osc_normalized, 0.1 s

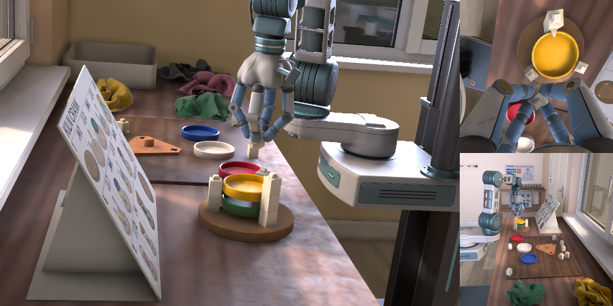R 400 283 165, 0 0 -100, 89 -45 0, 19, tips 0 -17 157, 20 0 157, 0 21 157, -18 0 157. Camera 650 1476 509, -15 -94 -31, -99 13 9

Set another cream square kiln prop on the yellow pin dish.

[-0.018, 0.013, -0.018, 0.000, 0.000, 0.000, 0.95, 0.000, 0.000, 0.000, 0.000, 0.000, 0.000, 0.000, 0.000, 0.000, 0.000, 0.000, 0.000]
